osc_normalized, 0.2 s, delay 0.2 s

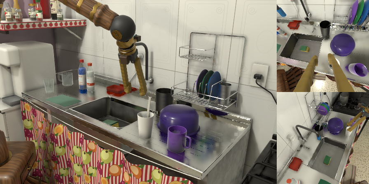R 760 -78 357, 19 43 -89, 90 -44 -2, 50. Camera 675 -1177 719, 8 94 -32, 100 -9 1

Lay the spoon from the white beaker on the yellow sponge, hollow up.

[0.101, -0.068, -0.008, 0.036, -0.003, 0.031, 0.29]
